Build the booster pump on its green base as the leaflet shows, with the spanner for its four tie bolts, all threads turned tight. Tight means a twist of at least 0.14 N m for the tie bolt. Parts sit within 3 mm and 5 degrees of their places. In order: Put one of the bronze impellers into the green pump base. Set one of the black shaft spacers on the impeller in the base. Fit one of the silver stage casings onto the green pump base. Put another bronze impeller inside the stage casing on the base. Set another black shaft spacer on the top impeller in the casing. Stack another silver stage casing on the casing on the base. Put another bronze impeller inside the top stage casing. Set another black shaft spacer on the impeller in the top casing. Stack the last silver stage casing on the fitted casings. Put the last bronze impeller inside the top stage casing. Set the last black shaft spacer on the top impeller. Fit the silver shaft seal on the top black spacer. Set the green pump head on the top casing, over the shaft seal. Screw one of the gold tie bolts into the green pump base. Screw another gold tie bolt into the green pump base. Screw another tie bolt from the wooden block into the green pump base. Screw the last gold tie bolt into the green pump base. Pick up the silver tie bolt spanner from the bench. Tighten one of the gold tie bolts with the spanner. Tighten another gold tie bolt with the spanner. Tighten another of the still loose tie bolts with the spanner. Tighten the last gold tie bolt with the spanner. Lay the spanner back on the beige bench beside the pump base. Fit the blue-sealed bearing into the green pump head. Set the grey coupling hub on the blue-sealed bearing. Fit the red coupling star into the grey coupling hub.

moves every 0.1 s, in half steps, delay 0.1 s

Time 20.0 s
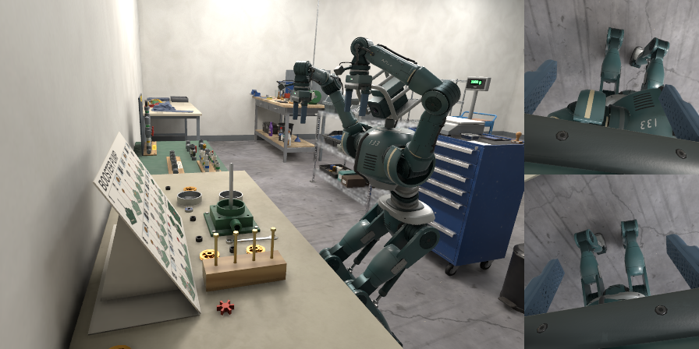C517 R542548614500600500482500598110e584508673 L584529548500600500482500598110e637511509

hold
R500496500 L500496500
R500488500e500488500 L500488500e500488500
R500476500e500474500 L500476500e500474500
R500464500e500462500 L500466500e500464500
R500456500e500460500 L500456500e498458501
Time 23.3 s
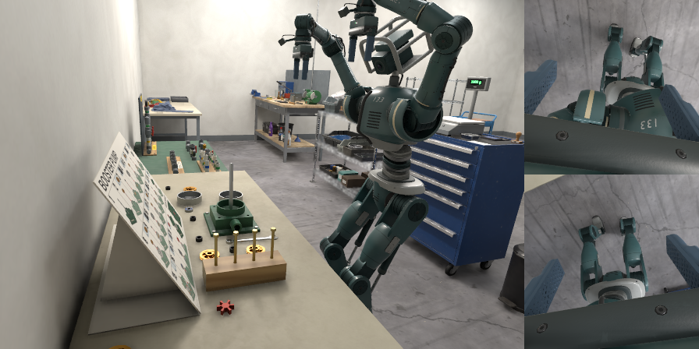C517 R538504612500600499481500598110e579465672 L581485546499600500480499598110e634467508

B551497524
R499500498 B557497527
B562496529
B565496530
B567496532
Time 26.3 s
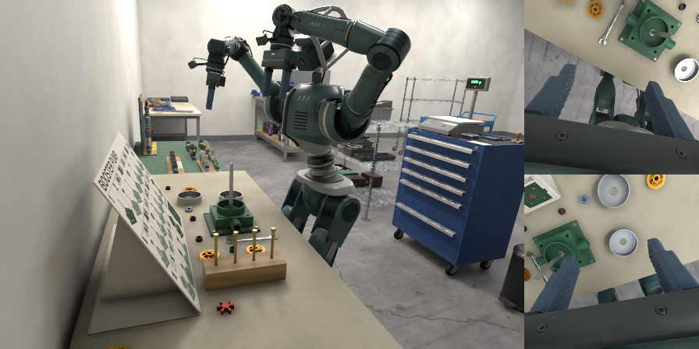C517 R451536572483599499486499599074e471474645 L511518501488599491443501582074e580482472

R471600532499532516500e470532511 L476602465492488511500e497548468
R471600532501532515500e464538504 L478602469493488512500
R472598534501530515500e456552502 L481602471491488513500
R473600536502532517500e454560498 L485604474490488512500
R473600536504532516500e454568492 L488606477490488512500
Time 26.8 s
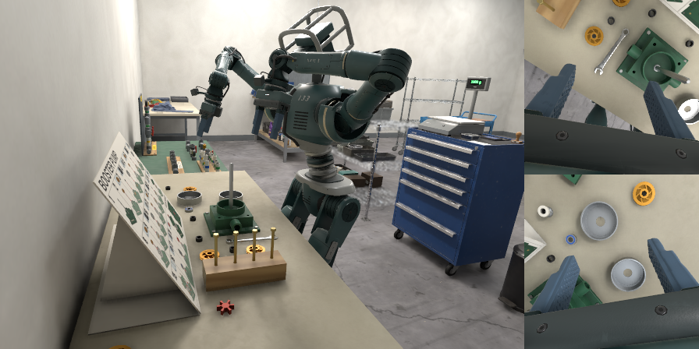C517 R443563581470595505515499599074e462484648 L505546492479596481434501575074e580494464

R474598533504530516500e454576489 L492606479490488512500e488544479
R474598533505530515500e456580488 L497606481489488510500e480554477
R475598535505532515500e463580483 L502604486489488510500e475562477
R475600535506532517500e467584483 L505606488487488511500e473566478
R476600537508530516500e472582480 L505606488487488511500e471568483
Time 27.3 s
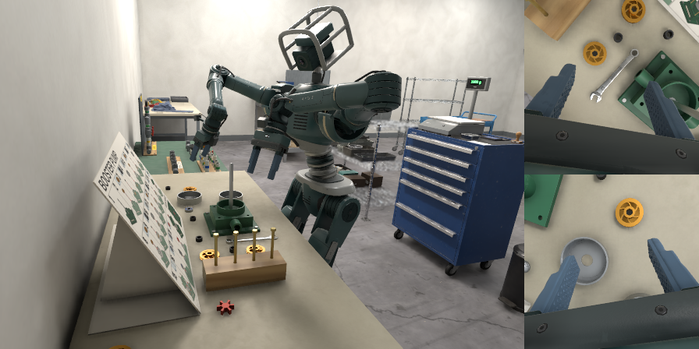C517 R437590590460590520544499590074e451504645 L504575487473591469426501567074e575507458

R477598536509530513500e480586481 L505606488488488512500e471572486
R478592533508530512500e486578480 L505606488490488512500e471578490
R481582529506526513500e489572483 L508604489489488510500e470578497
R486562522504518509500e495562494 L508600489489488510500e469576500
R492540515503512505500e498542496 L507592492489490510500e473572504
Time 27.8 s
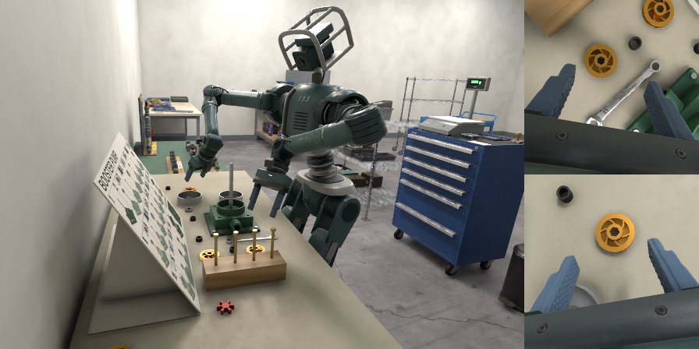C517 R431614599458582538566499575074e445526640 L505604484470584455418501557074e567527455

R495518507502506504500 L505568493492492506500
L503544496496494504500
R500500500 L501520497
hold
L500500500
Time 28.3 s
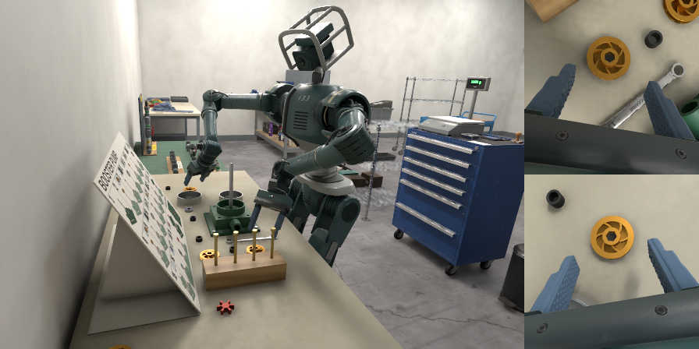C517 R430618601457581541569500573074e445531639 L506617482468580449415500553074e562539456

hold
R500502500 L499502498
R493510508500502500500 L495508489500504500500e513510500
R485518514500504500500 L491516478499506498500e523514497
R480524519500504500500 L488524470499506498500
R478526520500504500500 L485526470500506500500
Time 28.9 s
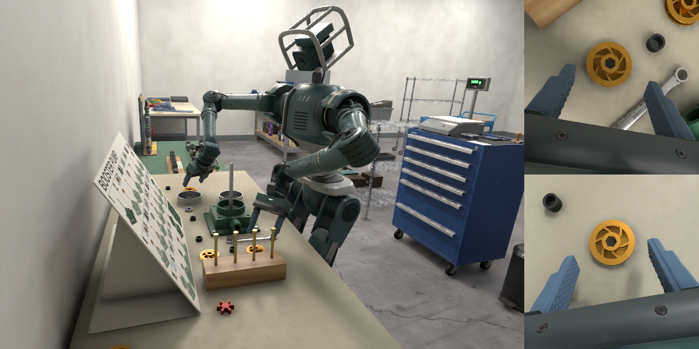C517 R428620602458581541570500572074e445533640 L505619479468580450416501555074e564540456

R480526519 L488526477500506500500
R485522514 L491522482
R490520512 L491520487
R493516508e502514508 L491518491
R496510504e502512508 L496510496
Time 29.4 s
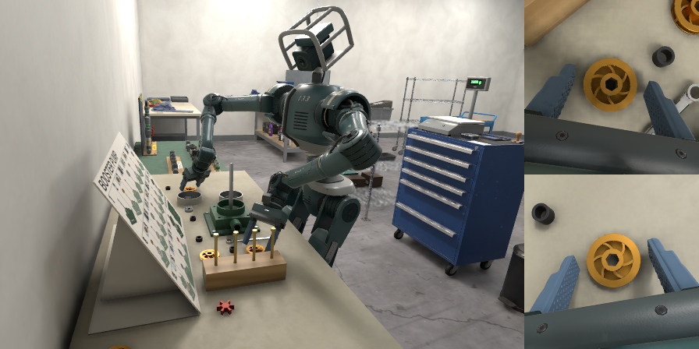C517 R424627607459581542571499571074e445536642 L502626473466580451418501557074e566542456

Re501506502
hold
R500500500 L500500500
L498500501500500500460
L500500500500500500460
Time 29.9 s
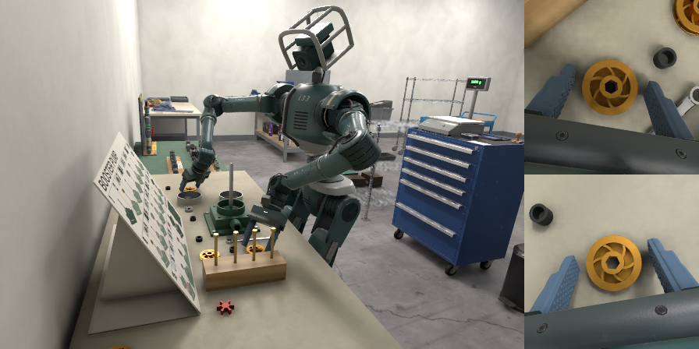C517 R423628607459581542571499571074e446537642 L502627473466580451418501557074e565542456

L500500500500500500460
L500500500500500500460
L500500500500500500490
L500500500500500500490
L500496500500500500490
L500482500
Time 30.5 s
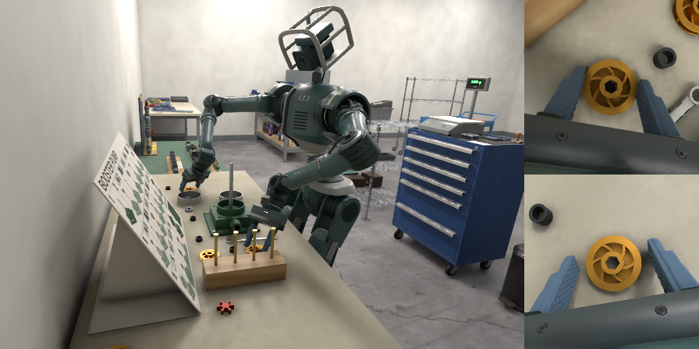C517 R423628607459581542571499571074e446537643 L502627473466580451418501557055e565542456

L497462504
L492438515500498500500
L486420529e485472501
L477414545500496500500e462466503
L472416556500494500500
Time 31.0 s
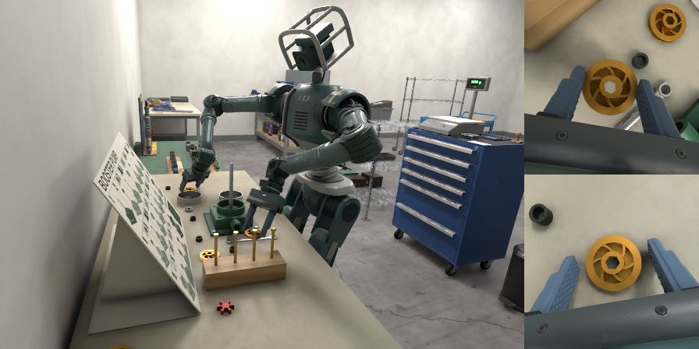C517 R423628607459581542571499571074e446537643 L500612478467580451418501557055e565538455

L468416562500494500500
L468416562500494500500
L468416562500494500500
L468416562500494500500e426462530
L468416561500494500500e426454536
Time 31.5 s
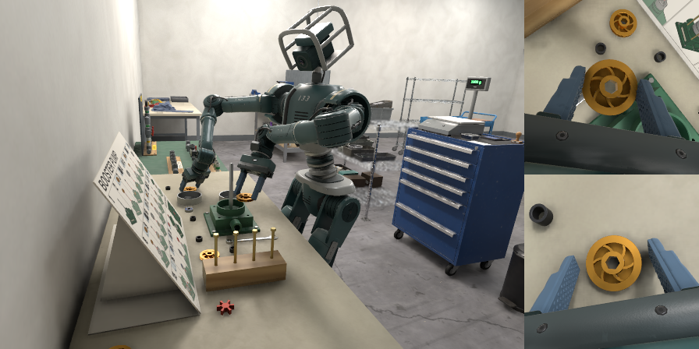C517 R423628607459581542571499571074e446537643 L491589494470580449414501552055e548530459

L468416561500494500500e430440544
L468418562500494500500e435416554
L468420562500494500500e447396564
L468438565500494500500e451402573
L469464564500494500500e454428574
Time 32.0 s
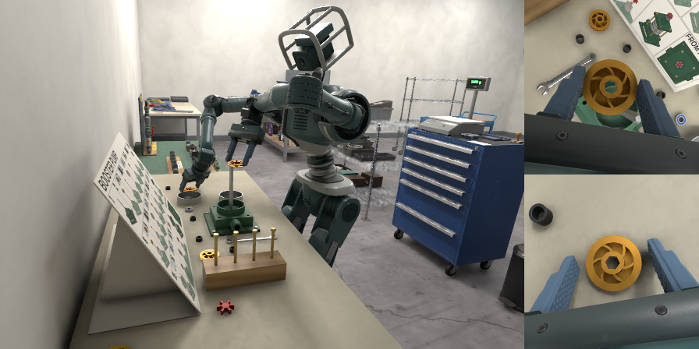C517 R423628607459581542571499571074e446537643 L482567511473580447411500547055e530510472

L475494548500496500500e462466554
L484512530500498500500e473496531
L493514512e485506514
L499506503
hold
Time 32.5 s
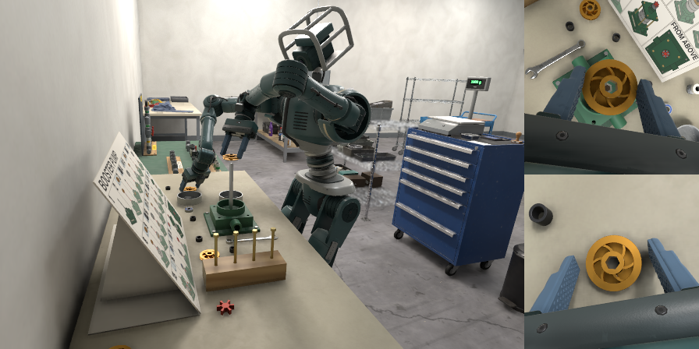C517 R423628607459581542571499571074e446537643 L477566521474580446410501544055e521502485

hold
L501512502
L501522502502498499500
L501524502
L500520500501500502500
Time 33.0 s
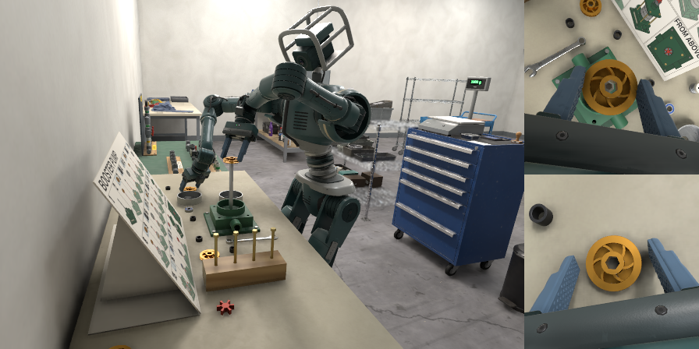C517 R423628607459581542571499571074e446537643 L478569521475581447410501543055e520503485

L500522500
L500526500
L501542502
L501556502
L501572502e481534507
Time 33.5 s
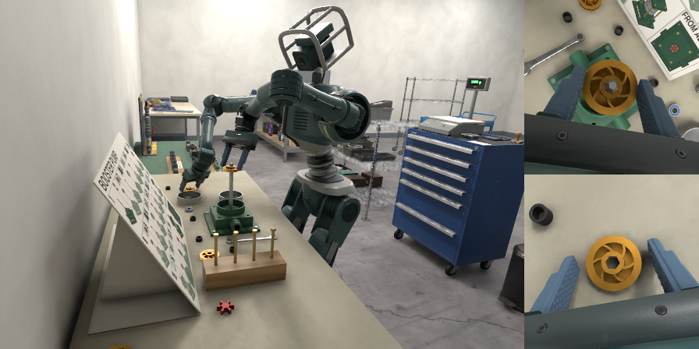C517 R423628607459581542571499571074e446537643 L478578521474580446410500544055e519507485

L501582502
L501584502
L501584502
L501582502
L501574502e485542514
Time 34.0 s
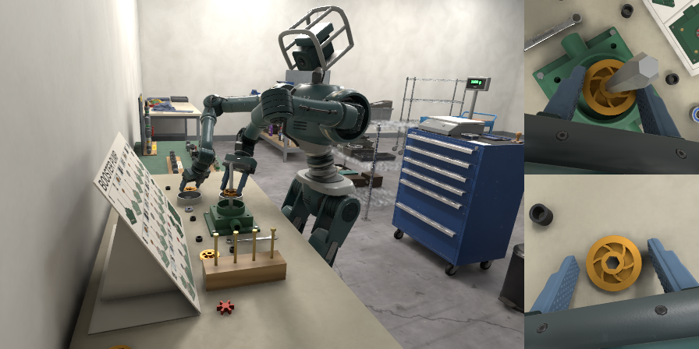C517 R423628607459581542571499571074e446537643 L477600520474580446410500544055e513520487

L501556502
L501538502
L501526502
L501518502
hold
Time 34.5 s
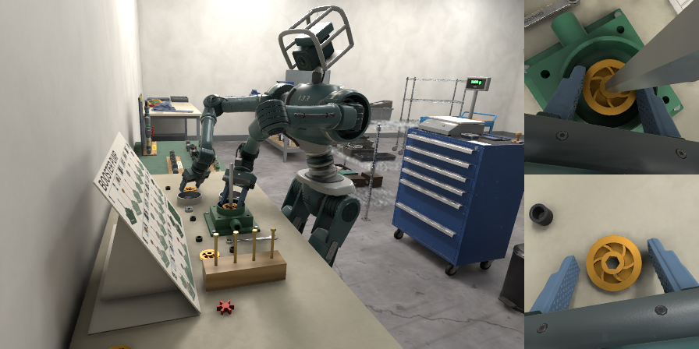C517 R423628607459581542571499571074e446537643 L477612520474580446410500544055e511528489

L501502502
hold
hold
L501500502500500500510
L501500502500500500507
hold
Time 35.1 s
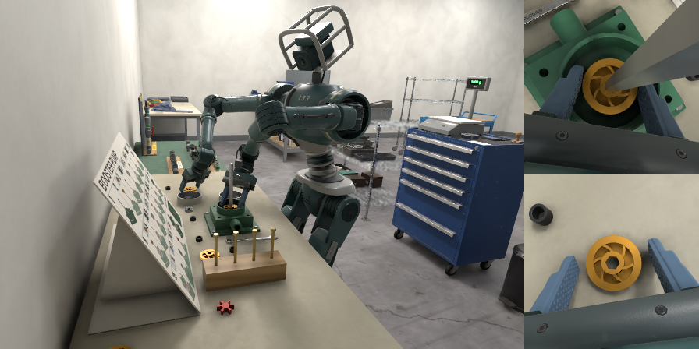C517 R423628607459581542571499571074e446537643 L478613521474580446410500544064e510529490

hold
L502492504
L506478513
L511460522
L515444530
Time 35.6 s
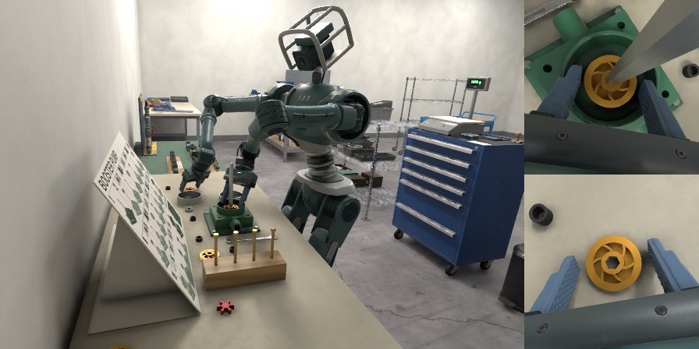C517 R423628607459581542571499571074e446537643 L478610522474580446410500544062e510529490

L510432520500502500500e503456501
L497422490500504500500e519442484
L483420461500506500500
L475424445499508498500
L474428435499508498500
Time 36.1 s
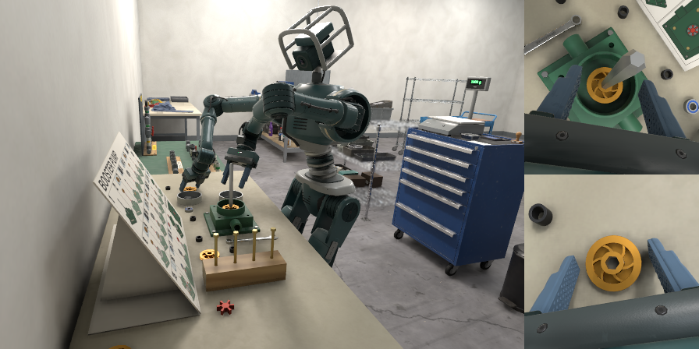C517 R423628607459581542571499571074e446537642 L478590521472580448412500547062e514517487

L475432427500510500500
L486450418500512500500e576468442
L500472406500514500500e586482440
L513506409498514501500e581504442
L524538421498514501500
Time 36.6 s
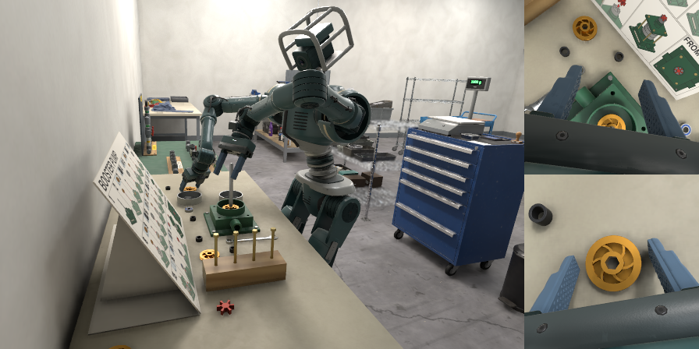C517 R423628607459581542571499571074e446537643 L475578499467581451417500556062e533507472

L532568442500512500500
L534584456500508500500
L535590467500506500500
L535592472500506500500e531568478
L533590472500506500500e540584478
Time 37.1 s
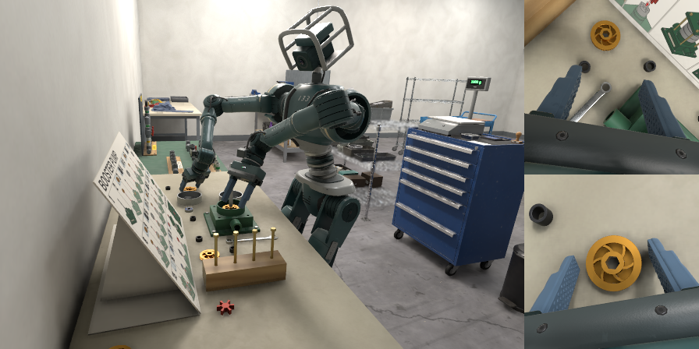C517 R423628607459581542571500571074e446537643 L484598485463581454423500564062e547518461

L531582473500506500500
L525568479
L517546485498502501500e522540496
L509526491e521534497
L505510497500502500500e511516499
